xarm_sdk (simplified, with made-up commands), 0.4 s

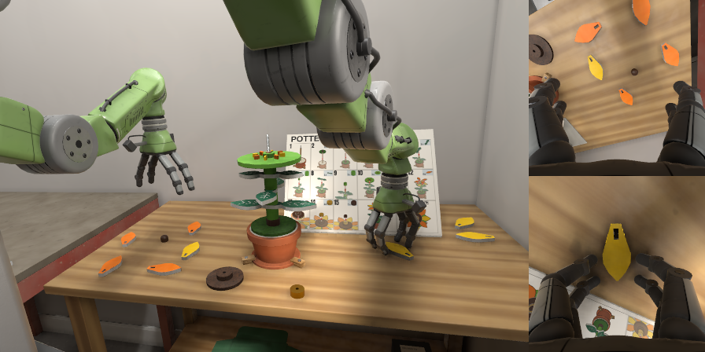R 624 -293 15, 0 0 -100, -70 72 0, 54, tips 18 -35 147, 18 35 147, -18 35 147, -18 -35 146. L 476 266 178, 0 0 -100, 22 97 0, 126, tips 19 85 140, 18 -85 140, -18 -85 140, -18 84 140. Base. Camera -149 -307 402, 88 40 -26, 39 -92 -7
right.set_servo_cartesian([623.9, -292.9, 14.8, 179.7, -0.1, -135.7])
right.set_gripper_position(361)
right.move_thumb(18.3, -34.9, 146.8)
right.move_index(18.4, 34.7, 146.7)
right.move_middle(-18.4, 35.0, 146.6)
right.move_ring(-18.4, -34.8, 146.2)
left.set_servo_cartesian([475.6, 266.2, 177.7, -179.8, -0.1, 167.1])
left.set_gripper_position(850)
left.move_thumb(18.6, 85.3, 139.9)
left.move_index(18.4, -85.4, 139.6)
left.move_middle(-18.4, -85.0, 139.6)
left.move_ring(-18.4, 84.4, 140.3)
base.move(0.0, 0.0, 0.0)

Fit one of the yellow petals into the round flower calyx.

right.set_servo_cartesian([623.8, -292.9, 13.5, 179.8, 0.0, -135.8])
right.set_gripper_position(274)
right.move_thumb(18.3, -25.9, 146.8)
right.move_index(18.4, 26.7, 146.7)
right.move_middle(-18.4, 27.1, 146.6)
right.move_ring(-18.4, -26.9, 146.3)
left.set_servo_cartesian([475.4, 266.2, 177.7, -179.8, -0.1, 167.1])
left.move_thumb(18.6, 85.2, 140.0)
left.move_index(18.4, -85.1, 139.8)
left.move_middle(-18.4, -85.2, 140.0)
left.move_ring(-18.4, 84.4, 140.5)
base.move(0.1, 0.1, 0.0)
